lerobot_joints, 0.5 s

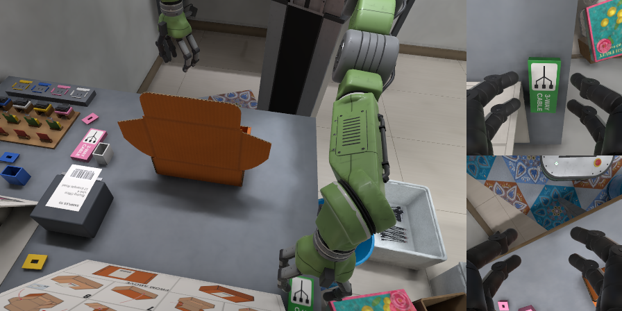R joints 3 -60 91 82 61 -149 -32, 348 -209 126, 0 0 -100, 0 100 0, 61, tips 19 -38 146, 18 39 147, -18 39 146, -18 -38 146. L joints 20 52 6 34 147 103 62, 673 412 66, 11 5 -99, -41 91 0, 59, tips 18 38 147, 18 -38 147, -18 -38 147, -18 38 146. Torso joints 714. Base. Camera 883 364 634, -52 -34 -79, -59 81 3
{"right_j1.pos": 2.6, "right_j2.pos": -59.7, "right_j3.pos": 91.1, "right_j4.pos": 81.5, "right_j5.pos": 61.1, "right_j6.pos": -148.9, "right_j7.pos": -31.7, "right_grip.pos": 48, "right_thumb_x.pos": 18.6, "right_thumb_y.pos": -38.0, "right_thumb_z.pos": 146.3, "right_index_x.pos": 18.4, "right_index_y.pos": 38.5, "right_index_z.pos": 146.6, "right_middle_x.pos": -18.4, "right_middle_y.pos": 38.7, "right_middle_z.pos": 146.4, "right_ring_x.pos": -18.4, "right_ring_y.pos": -38.1, "right_ring_z.pos": 146.5, "left_j1.pos": 19.7, "left_j2.pos": 51.6, "left_j3.pos": 6.5, "left_j4.pos": 34.4, "left_j5.pos": 147.1, "left_j6.pos": 103.4, "left_j7.pos": 62.4, "left_grip.pos": 47, "left_thumb_x.pos": 18.3, "left_thumb_y.pos": 37.7, "left_thumb_z.pos": 146.5, "left_index_x.pos": 18.4, "left_index_y.pos": -37.8, "left_index_z.pos": 146.5, "left_middle_x.pos": -18.4, "left_middle_y.pos": -37.7, "left_middle_z.pos": 146.6, "left_ring_x.pos": -18.4, "left_ring_y.pos": 37.5, "left_ring_z.pos": 146.2, "t1.pos": 714.0, "forward.pos": 0.0, "left.pos": 0.0, "turn_left.pos": 0.0}

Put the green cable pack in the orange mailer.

{"right_j1.pos": 2.6, "right_j2.pos": -59.6, "right_j3.pos": 91.0, "right_j4.pos": 81.5, "right_j5.pos": 61.1, "right_j6.pos": -148.9, "right_j7.pos": -31.7, "right_grip.pos": 48, "right_thumb_x.pos": 18.6, "right_thumb_y.pos": -37.9, "right_thumb_z.pos": 146.3, "right_index_x.pos": 18.4, "right_index_y.pos": 38.2, "right_index_z.pos": 146.5, "right_middle_x.pos": -18.4, "right_middle_y.pos": 38.7, "right_middle_z.pos": 146.4, "right_ring_x.pos": -18.4, "right_ring_y.pos": -38.6, "right_ring_z.pos": 146.5, "left_j1.pos": 19.6, "left_j2.pos": 54.1, "left_j3.pos": 1.7, "left_j4.pos": 31.4, "left_j5.pos": 150.2, "left_j6.pos": 96.3, "left_j7.pos": 66.2, "left_grip.pos": 47, "left_thumb_x.pos": 18.3, "left_thumb_y.pos": 37.5, "left_thumb_z.pos": 146.5, "left_index_x.pos": 18.4, "left_index_y.pos": -37.5, "left_index_z.pos": 146.5, "left_middle_x.pos": -18.4, "left_middle_y.pos": -37.4, "left_middle_z.pos": 146.6, "left_ring_x.pos": -18.4, "left_ring_y.pos": 37.8, "left_ring_z.pos": 146.2, "t1.pos": 714.0, "forward.pos": -0.1, "left.pos": -0.3, "turn_left.pos": 0.0}
